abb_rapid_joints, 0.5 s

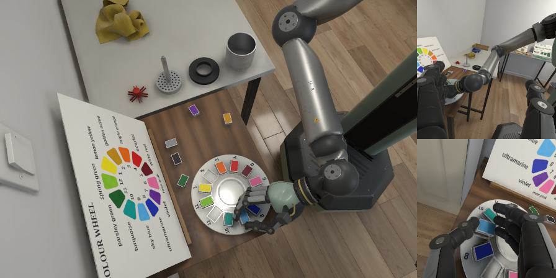R joints 46 28 -81 90 29 -81 131, 678 -167 60, 74 -35 -58, -14 -91 39, 22, tips 0 -21 144, 23 19 146, 0 19 146, -23 20 146. L joints 60 52 -60 93 -48 59 142, 515 88 327, -24 -97 -7, -97 23 10, 126, tips 0 76 145, 23 -74 147, 0 -74 147, -23 -74 147. Torso joints 760. Camera 788 -184 748, -27 -26 -93, -69 72 0
T_ROB_R: MoveAbsJ [46.5,27.8,-81.3,90.2,29.5,-81.4,131.4], vmax, fine, tool0;
T_ROB_R: g_MoveTo 22.3;
T_ROB_R: Set_thumb [0.0,-20.8,144.4];
T_ROB_R: Set_index [23.0,19.3,146.3];
T_ROB_R: Set_middle [0.0,19.3,146.3];
T_ROB_R: Set_ring [-23.0,20.0,146.5];
T_ROB_L: MoveAbsJ [60.5,52.5,-60.2,92.6,-47.7,59.0,141.6], vmax, fine, tool0;
T_ROB_L: g_MoveTo 126.1;
T_ROB_L: Set_thumb [0.0,75.8,144.9];
T_ROB_L: Set_index [23.0,-74.1,146.5];
T_ROB_L: Set_middle [0.0,-74.1,146.5];
T_ROB_L: Set_ring [-23.0,-74.1,146.5];
Set_torso [759.9];

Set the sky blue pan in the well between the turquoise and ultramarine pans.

T_ROB_R: MoveAbsJ [44.8,27.3,-80.5,88.3,29.5,-78.6,131.6], vmax, fine, tool0;
T_ROB_R: g_MoveTo 20.6;
T_ROB_R: Set_thumb [0.0,-18.6,143.8];
T_ROB_R: Set_index [23.0,19.7,146.3];
T_ROB_R: Set_middle [0.0,19.7,146.3];
T_ROB_R: Set_ring [-23.0,17.3,145.8];
